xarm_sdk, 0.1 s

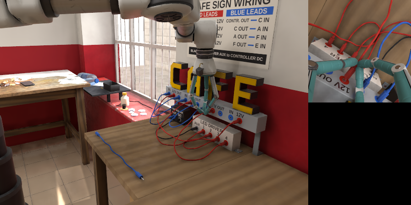R 686 -218 130, 5 0 -100, -5 100 0, 0, tips 0 -11 198, 1 1 199, -6 3 197. Base. Camera 54 -809 433, 54 78 -30, 82 -57 0
arm.set_servo_cartesian([686.3, -217.7, 130.2, -179.9, 3.0, -177.3])
arm.set_gripper_position(2)
arm.move_thumb(0.0, -11.4, 198.5)
arm.move_index(1.3, 0.7, 198.7)
arm.move_middle(-5.9, 3.3, 197.2)
base.move(0.0, 0.0, 0.0)

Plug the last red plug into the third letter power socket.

arm.set_servo_cartesian([691.6, -218.3, 132.0, -179.7, 5.4, -177.3])
arm.set_gripper_position(17)
arm.move_thumb(0.0, 0.8, 194.4)
arm.move_index(-14.8, -8.4, 190.6)
arm.move_middle(6.2, -3.7, 191.6)
